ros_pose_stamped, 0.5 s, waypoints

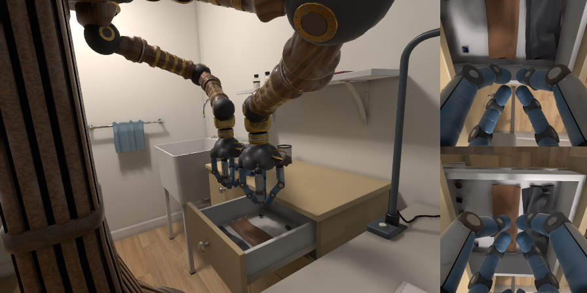R 427 -267 198, 3 0 -100, -70 71 -2, 18, tips 0 -19 179, 19 0 179, 0 19 179, -19 0 179. L 426 -81 198, 3 0 -100, -71 -70 -2, 18, tips 0 19 179, 19 0 178, 0 -18 179, -18 0 178. Base. Camera 0 -781 494, 48 86 -18, 86 -50 -7
right_pose: {position: {x: 0.4266, y: -0.2673, z: 0.1976}, orientation: {x: -0.380, y: 0.925, z: -0.005, w: 0.014}}
right_gripper: {position: 0.0182}
right_thumb: {thumb_x: 0.0000, thumb_y: -0.0190, thumb_z: 0.1794}
right_index: {index_x: 0.0187, index_y: -0.0005, index_z: 0.1791}
right_middle: {middle_x: -0.0001, middle_y: 0.0189, middle_z: 0.1791}
right_ring: {ring_x: -0.0190, ring_y: -0.0002, ring_z: 0.1792}
left_pose: {position: {x: 0.4264, y: -0.0806, z: 0.1981}, orientation: {x: -0.923, y: 0.384, z: -0.014, w: 0.005}}
left_gripper: {position: 0.0175}
left_thumb: {thumb_x: 0.0000, thumb_y: 0.0190, thumb_z: 0.1788}
left_index: {index_x: 0.0186, index_y: 0.0002, index_z: 0.1784}
left_middle: {middle_x: 0.0002, middle_y: -0.0181, middle_z: 0.1787}
left_ring: {ring_x: -0.0182, ring_y: -0.0002, ring_z: 0.1783}
base: {forward: 0.0000, left: 0.0000, turn_left: 0.000}

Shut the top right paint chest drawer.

right_pose: {position: {x: 0.4389, y: -0.2743, z: 0.2059}, orientation: {x: -0.380, y: 0.925, z: -0.008, w: 0.019}}
right_gripper: {position: 0.0389}
right_thumb: {thumb_x: 0.0000, thumb_y: -0.0311, thumb_z: 0.1794}
right_index: {index_x: 0.0310, index_y: -0.0005, index_z: 0.1790}
right_middle: {middle_x: -0.0001, middle_y: 0.0319, middle_z: 0.1791}
right_ring: {ring_x: -0.0311, ring_y: -0.0002, ring_z: 0.1792}
left_pose: {position: {x: 0.4118, y: -0.0822, z: 0.1998}, orientation: {x: -0.923, y: 0.384, z: -0.028, w: 0.012}}
left_gripper: {position: 0.0074}
left_thumb: {thumb_x: 0.0000, thumb_y: 0.0140, thumb_z: 0.1788}
left_index: {index_x: 0.0146, index_y: 0.0002, index_z: 0.1784}
left_middle: {middle_x: 0.0002, middle_y: -0.0131, middle_z: 0.1787}
left_ring: {ring_x: -0.0142, ring_y: -0.0002, ring_z: 0.1784}
